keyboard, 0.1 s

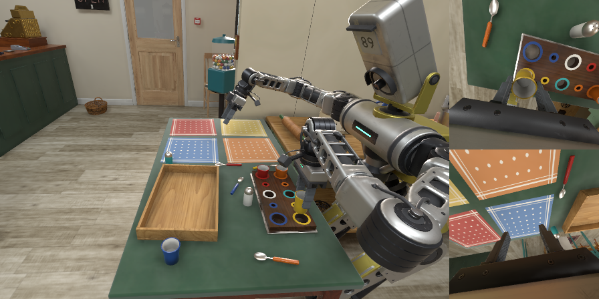R 21 383 1032, -47 88 -6, 11 0 -99, 60. L 241 431 548, 0 100 -1, -8 1 100, 45. Base. Camera 543, 2 46 89, 100 -4 0

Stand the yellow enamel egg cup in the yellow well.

L> d4 f8 w3 x4
